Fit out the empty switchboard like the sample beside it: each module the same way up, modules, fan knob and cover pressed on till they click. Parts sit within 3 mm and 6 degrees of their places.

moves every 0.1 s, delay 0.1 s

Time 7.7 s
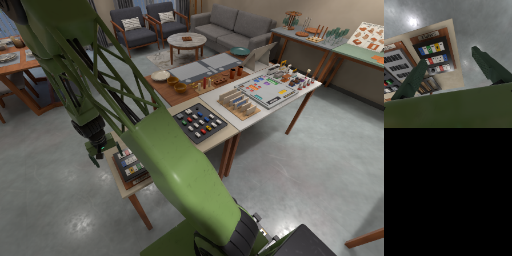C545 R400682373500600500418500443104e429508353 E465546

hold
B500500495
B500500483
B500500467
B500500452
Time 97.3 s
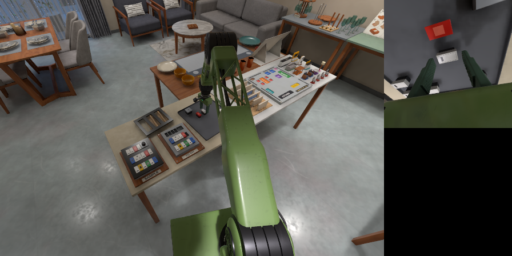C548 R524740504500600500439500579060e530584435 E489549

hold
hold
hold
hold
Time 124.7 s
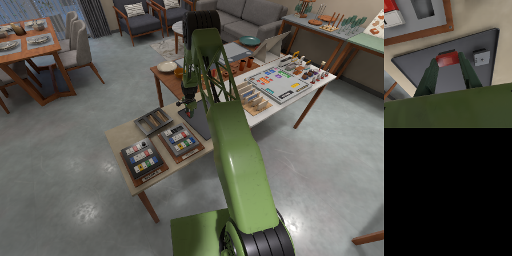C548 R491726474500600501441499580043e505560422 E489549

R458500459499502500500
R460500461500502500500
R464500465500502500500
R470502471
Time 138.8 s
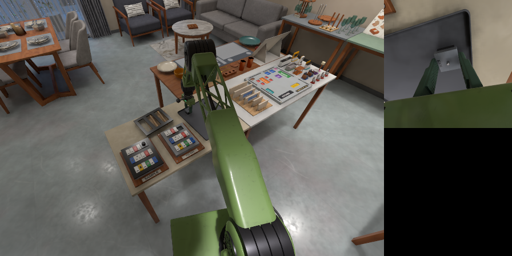C548 R493742506500600500438500579044e509590434 E489549

hold
R500500500500500500493
hold
hold
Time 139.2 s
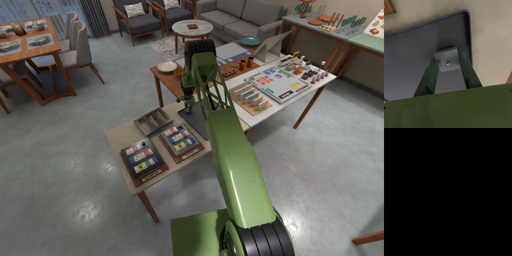C548 R493742506500600500438500579043e509590434 E489549

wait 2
R500486499
R499472497
R496464486500501500500
R492467474
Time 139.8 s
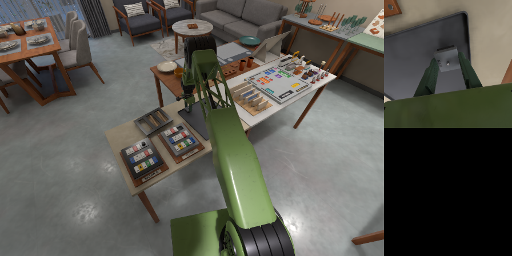C548 R493736506500600500438500579043e509585432 E489549

R487477459500502499500
R484488449
R483497445499502500500
R484499445499503500500
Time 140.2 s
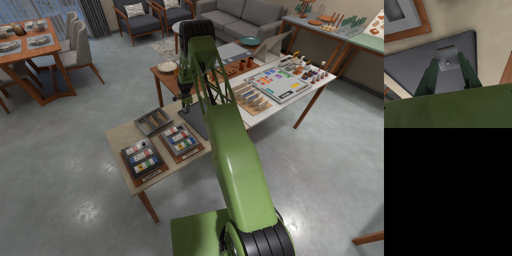C548 R488726490501600501440499580043e504568425 E489549

R485500448
R485501453499502500500
R488502461
R491503469500502500500
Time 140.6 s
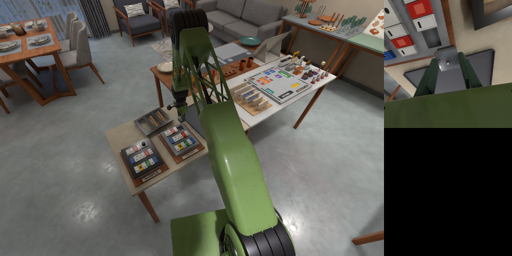C548 R481726465500600501443500582043e495557417 E489549

R494506480
R497508490
R499505496
hold
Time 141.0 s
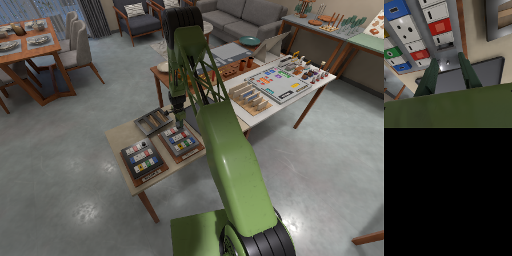C548 R478728457501600501444500583043e492557417 E489549

R500500500
hold
hold
hold
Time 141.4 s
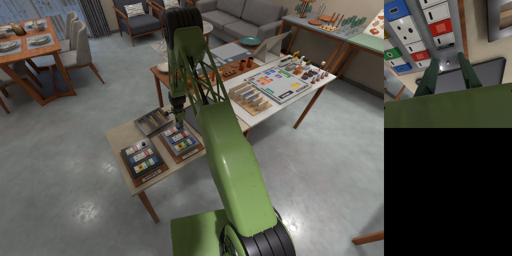C548 R478729457501600501444500583043e492558417 E489549

R500508500
R500515501
R500516501
R500512500
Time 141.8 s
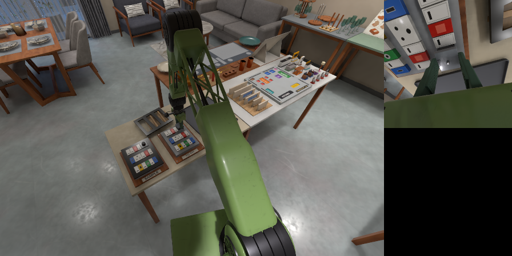C548 R479733457501600500444500583043e492562418 E489549

R500511500500500501500
R500513500
R500513500
R500512500
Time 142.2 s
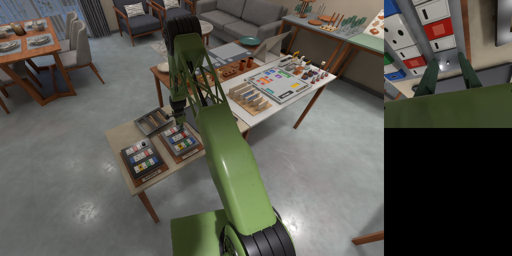C548 R478738457500600500444500583043e491566420 E489549

R500514500
R500514500500500500504
R500509500
R500504500
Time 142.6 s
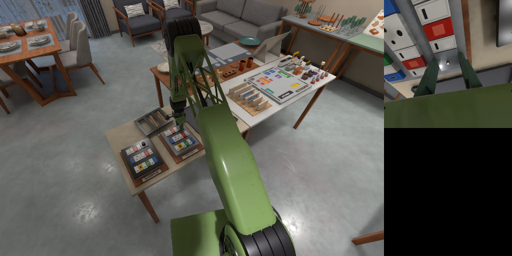C548 R478738458500600500444500583043e491566421 E489549

R500502500
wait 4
R500500500
hold
hold
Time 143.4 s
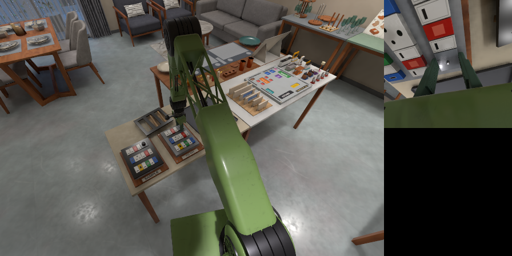C548 R478738457500600500444500583044e492566420 E489549

hold
R500500500500500500510
R500500500500500500509
hold
hold
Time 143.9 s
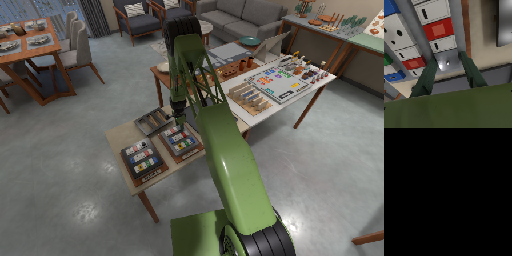C548 R478738457500600500444500583053e492566420 E489549

R500495501
R501483502
R506475508500500500491
R516477523
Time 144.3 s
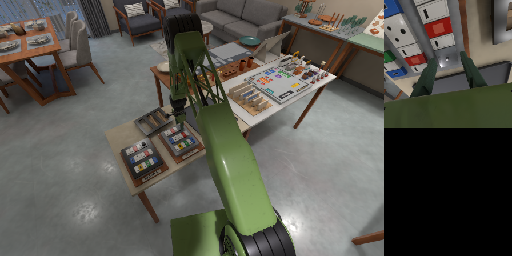C548 R479731459500600500444500583046e493561419 E489549

R525485538500499500500
R531492547
R533497550500499500500
R534500552500498500500
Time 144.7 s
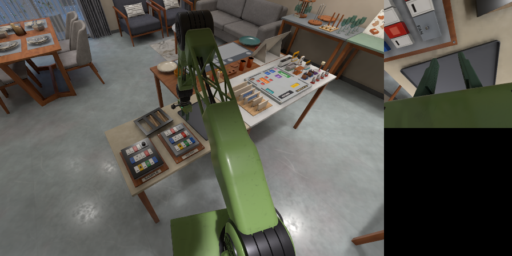C548 R492727478500600500443500582044e506563423 E489549

R534501551
R534500551501499499500
R533500551501499499500
R533501551501499500500
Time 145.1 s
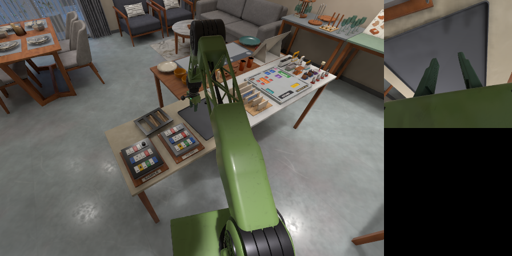C548 R505727497500600500442501581044e515570428 E489549

R534500551501499500500
R534500551501499500500
R533503550500499500500
R530509546500498500500
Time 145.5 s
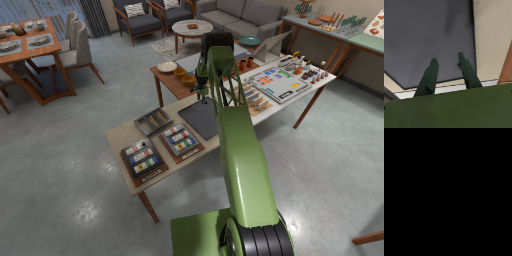C548 R521727522500600499440501580044e529588436 E489549

R524516537
R516522525
R509524515501499500500
R503522507
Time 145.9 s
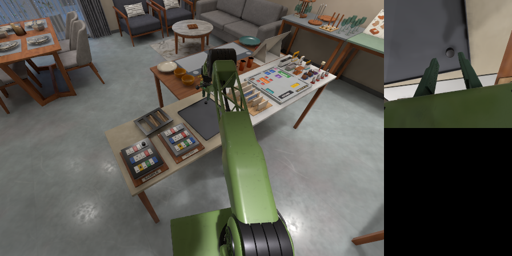C548 R529735534500600499439501579044e534605440 E489549

R500515502
hold
R500501500
hold
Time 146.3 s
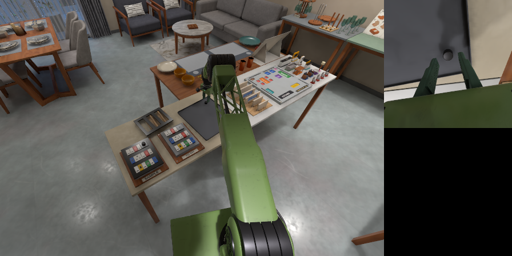C548 R529739535500600500438500579044e534609441 E489549

hold
R500508500
R501515500
R501518500
R500514500501500500474
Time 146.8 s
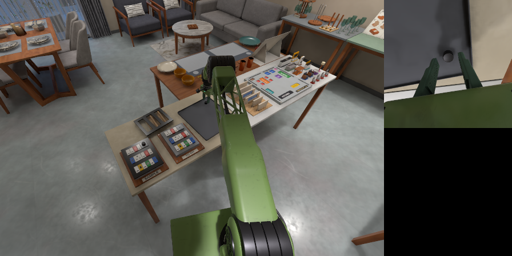C548 R530744535500600500438500579044e535613441 E489549

R500508500
R500503500500500500500
hold
hold
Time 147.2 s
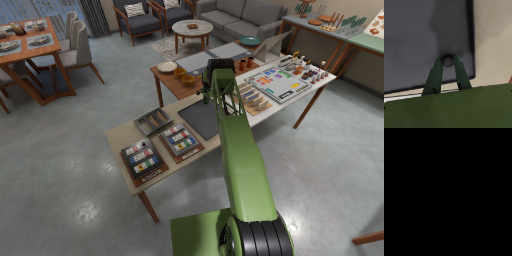C548 R530746535500600500438500579024e535615442 E489549

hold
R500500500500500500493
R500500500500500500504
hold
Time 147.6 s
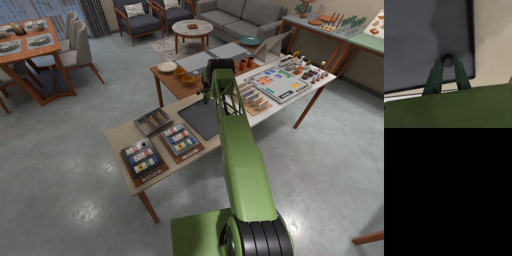C548 R530746535500600500438500579024e535615442 E489549

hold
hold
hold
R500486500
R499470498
